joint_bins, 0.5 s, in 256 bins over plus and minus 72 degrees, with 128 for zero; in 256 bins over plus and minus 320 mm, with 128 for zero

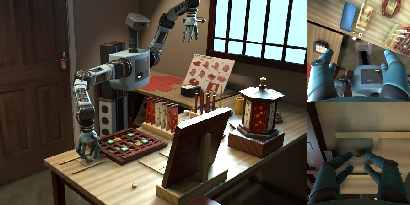R joints 92 105 -110 62 98 -74 66, 221 -732 22, 1 0 -100, -33 -94 -1, 26, tips 19 -21 131, 19 21 131, -19 21 131, -19 -21 131. L joints 164 11 -135 64 -20 111 -54, 396 113 503, 0 0 -100, 0 -100 0, 112, tips 19 66 131, 19 -66 131, -19 -66 131, -19 66 131. Torso joints 666. Base. Camera 1138 -1913 765, -42 86 -30, 90 44 2

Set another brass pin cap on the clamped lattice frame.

128 127 126 127 129 130 128 44 128 130 128 128 126 128 128 126 128 128 130 128 128 128 128 128 128 128 128 255 128 128 128 128 128 128 128 128 128 128 128 128 128 128 128 128
